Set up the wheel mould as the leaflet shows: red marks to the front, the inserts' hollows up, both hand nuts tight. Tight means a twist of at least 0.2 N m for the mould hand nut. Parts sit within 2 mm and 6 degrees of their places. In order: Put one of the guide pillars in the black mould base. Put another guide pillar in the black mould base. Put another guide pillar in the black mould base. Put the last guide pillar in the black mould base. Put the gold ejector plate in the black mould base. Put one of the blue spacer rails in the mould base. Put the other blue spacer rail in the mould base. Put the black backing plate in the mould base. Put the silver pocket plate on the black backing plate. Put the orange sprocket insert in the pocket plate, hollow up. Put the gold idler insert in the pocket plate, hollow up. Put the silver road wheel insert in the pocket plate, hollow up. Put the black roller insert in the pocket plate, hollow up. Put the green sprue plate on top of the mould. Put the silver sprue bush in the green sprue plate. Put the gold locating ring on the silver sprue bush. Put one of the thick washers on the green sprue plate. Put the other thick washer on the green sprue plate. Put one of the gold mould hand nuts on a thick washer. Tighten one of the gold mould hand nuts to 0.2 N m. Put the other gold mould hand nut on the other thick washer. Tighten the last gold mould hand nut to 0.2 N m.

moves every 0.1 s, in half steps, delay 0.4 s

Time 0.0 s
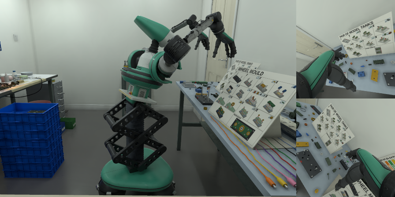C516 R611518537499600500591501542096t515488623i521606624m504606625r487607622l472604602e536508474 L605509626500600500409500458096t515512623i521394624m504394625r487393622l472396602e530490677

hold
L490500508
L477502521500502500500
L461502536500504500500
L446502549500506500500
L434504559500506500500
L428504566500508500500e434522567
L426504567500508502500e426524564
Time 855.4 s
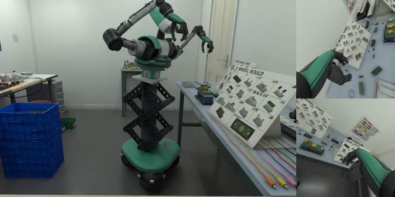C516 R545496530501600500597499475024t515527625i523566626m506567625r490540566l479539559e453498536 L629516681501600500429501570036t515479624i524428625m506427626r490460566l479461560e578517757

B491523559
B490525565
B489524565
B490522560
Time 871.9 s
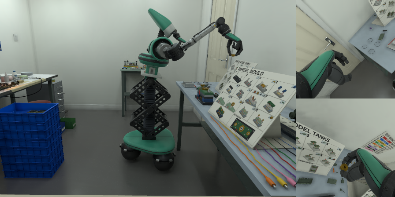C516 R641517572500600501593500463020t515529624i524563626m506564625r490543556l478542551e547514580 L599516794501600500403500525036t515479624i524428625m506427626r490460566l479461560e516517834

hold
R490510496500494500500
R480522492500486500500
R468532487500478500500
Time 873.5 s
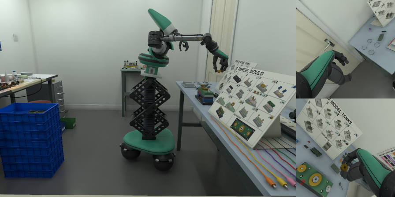C516 R615545560500600500598500522020t514528625i523562626m506564625r490543556l478542551e513496582 L599516794501600500403501525036t515479624i524428625m506427626r490460566l479461560e517517834

R466554483500476502500
R482546492500486502500
R494536498
R498520500
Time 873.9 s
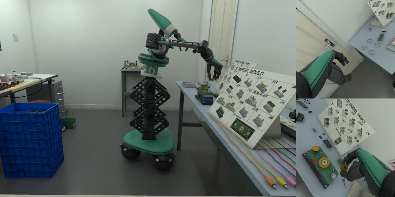C516 R604557556501600500589500545020t514528625i523562626m506564625r490543556l478542551e511499582 L599516794501600500403501525036t515479624i524428625m506427626r490460566l479461560e517517834

R500506500
hold
hold
hold
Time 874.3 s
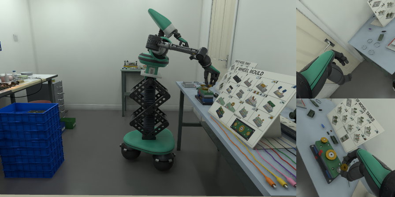C516 R602565555500600500586500551020t514528625i523562626m506564625r490543556l478542551e513501581 L599516794501600500403501525036t515479624i524428625m506427626r490460566l479461560e517517834

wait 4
R498500500t503513497
R498500498
hold
hold
hold
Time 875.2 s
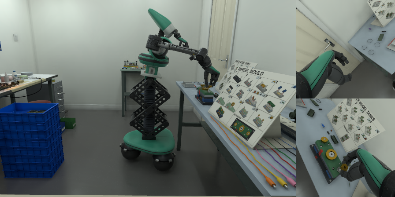C516 R602566555500600500586501551020t515528625i523562626m506564625r490543556l478542551e513501581 L599516794501600500403501525036t515479624i524428625m506427626r490460566l479461560e517517834

R498500500504498504500
R498502498508498506500
R500504498506500504500
R500506500
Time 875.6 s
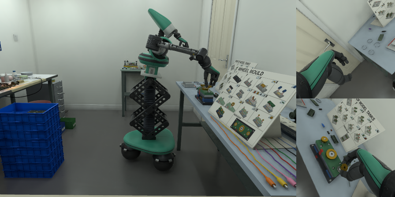C516 R602566554500600500586501551020t516528625i523562626m506564625r490543556l478542551e513501581 L599516794501600500403501525036t515479624i524428625m506427626r490460566l479461560e517517834

R498506500
R498506500
R500506500
R500504500t501512497
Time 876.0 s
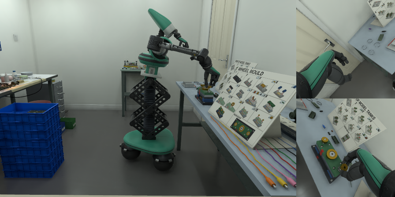C516 R602567554497600504586501551020t516528625i523562626m506564625r490543556l478542551e515502581 L599516794501600500403501525036t515479624i524428625m506427626r490460566l479461560e517517834

R500504500
hold
hold
hold
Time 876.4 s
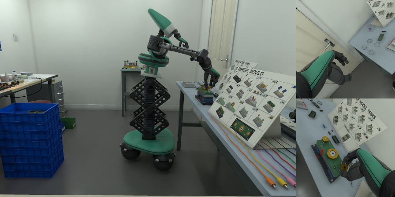C516 R601567554497600503586501551020t516528625i523562626m506564625r490543556l478542551e515502581 L599516794501600500403501525036t515479624i524428625m506427626r490460566l479461560e517517834

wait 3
R500500500
R500496500
R500492498
R500490500
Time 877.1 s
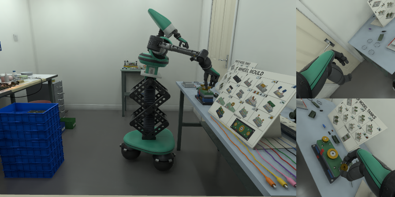C516 R601567554497600503586501551020t516528625i523562626m506564625r490543556l478542551e515502581 L599516794501600500403501525036t515479624i524428625m506427626r490460566l479461560e517517834

R500492500
hold
hold
hold
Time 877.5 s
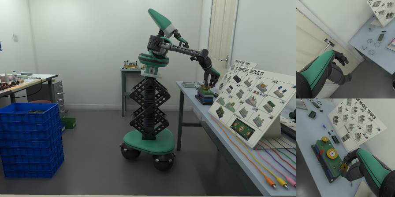C516 R601566554497600503586501551020t515528625i523562626m506564625r490543556l478542551e515502581 L599516794501600500403501525036t515479624i524428625m506427626r490460566l479461560e517517834

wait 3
R500498500502500502500
R502500500502500504500
R502502500t500512497m500496499
R500504502
R500506502
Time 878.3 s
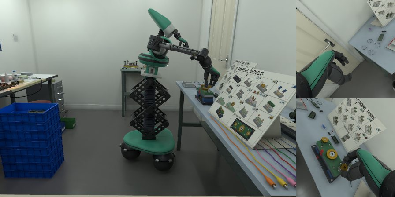C516 R601566554497600504586501551020t515528625i523562626m506564625r490543556l478542551e515502581 L599516794501600500403501525036t515479624i524428625m506427626r490460566l479461560e517517834

R500506500
R500506500
R500506500
hold
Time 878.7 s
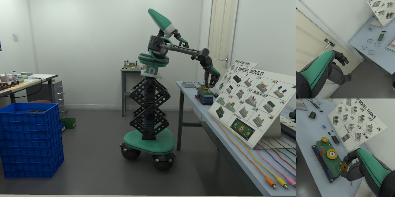C516 R602567554495600504586502551020t514529625i523562626m506564626r490543556l478542551e516502580 L599516794501600500403501525036t515479624i524428625m506427626r490460566l479461560e517517834

hold
hold
Rt503512497m500495498
hold
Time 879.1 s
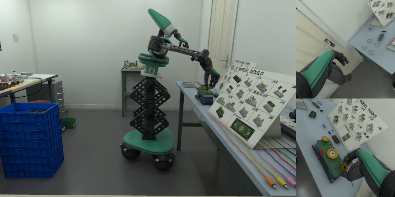C516 R602568554495600504586502551020t514529625i523562626m506564626r490543556l478542551e516502580 L599516794501600500403501525036t515479624i524428625m506427626r490460566l479461560e517517834

hold
hold
R500506500
R500512500
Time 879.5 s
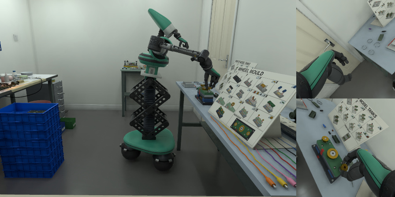C516 R602568554495600504586502551020t514529625i523562626m506564626r490543556l478542551e516502580 L599516794501600500403501525036t515479624i524428625m506427626r490460566l479461560e517517834

R500510500
hold
hold
hold
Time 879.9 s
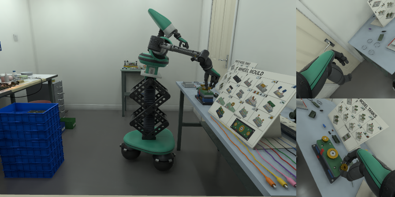C516 R602569554495600504586502551020t515528625i523562626m506564625r490543556l478542551e516502580 L599516794501600500403501525036t515479624i524428625m506427626r490460566l479461560e517517834

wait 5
R498500500500524500500
R498500500500552502500
R498500500500576502500
R498500500500590500500
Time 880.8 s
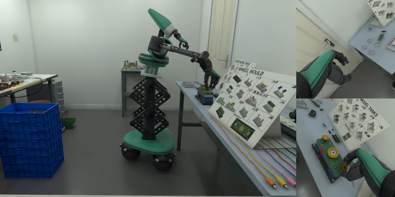C516 R602570554495600504586502551020t515528625i523562626m506564625r490543556l478542551e516503580 L599516794501600500403501525036t515479624i524428625m506427626r490460566l479461560e517517834

R498500500500584500500
R498500500500572500500e509416526
R498500500500564500500
R498500500500554500500
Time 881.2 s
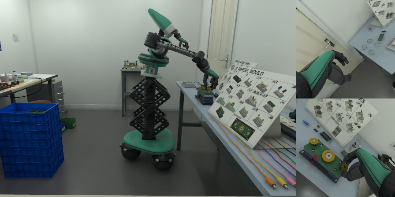C516 R602570554497600506600503502020t515529625i524563626m506564625r490543556l478542551e508494584 L599516794501600500403501525036t515479624i524428625m506427626r490460566l479461560e517517834

R500500500500542500500e551430527
R500500500500534500500
R498500500500532500500e567438534
R498500500500532500500e587436546
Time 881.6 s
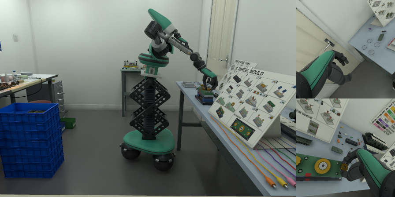C516 R602570554500600507590503456020t515529625i524563626m506565625r490543556l478542551e514476590 L599516794501600500403501525036t515479624i524428625m506427626r490460566l479461560e517517834

R498502504502534500500e549468527
R498502504502550502500e484514490
R498500500500572500500
R498500500500586500500
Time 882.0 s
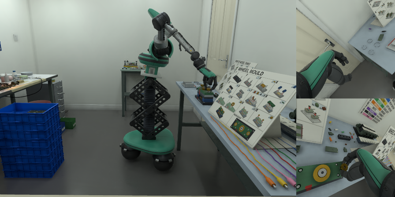C516 R602570554502600506576502435020t515529625i524563626m506564625r490543556l478542551e529462597 L599516794501600500403501525036t515479624i524428625m506427626r490460566l479461560e517517834

R500502502500596500500
R500502502500594502500
R500500502500582502500e544524483
R498500502502560500500
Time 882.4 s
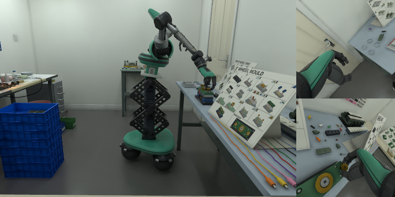C516 R602570554505600505538503407020t515529625i524563626m506565625r490543556l478542551e527466594 L599516794501600500403501525036t515479624i524428625m506427626r490460566l479461560e517517834

R498500502502530500500
hold
hold
hold
